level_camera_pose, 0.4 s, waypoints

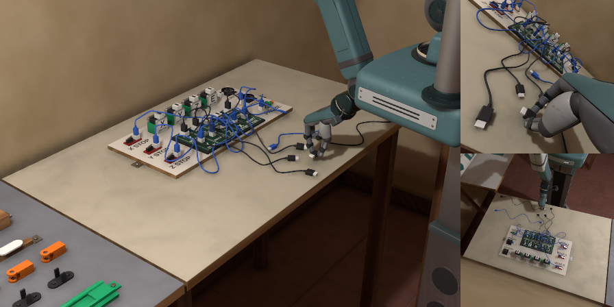R 214 837 1512, -2 100 -1, -68 -1 73, 4, tips 15 33 124, 16 60 126, 6 44 67. Base. Camera 867, 0 49 87, 100 1 0
R553709628498600499432499573004t500500500i500500500m500500500 B500500500

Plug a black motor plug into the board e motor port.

R553708628498600499432499573000t501512497i502487496m500500497
